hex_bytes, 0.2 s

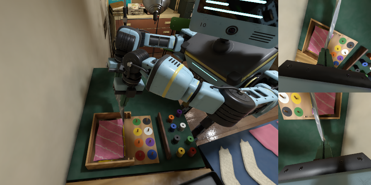R -87 440 512, -22 97 -7, -92 -23 -31, 2. L -43 439 372, -23 97 -8, 92 25 30, 2. Base. Camera 643, 4 70 71, 100 -6 0

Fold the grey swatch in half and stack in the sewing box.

86F8498147C57E5818F5978D7A081983880181EF49800800800
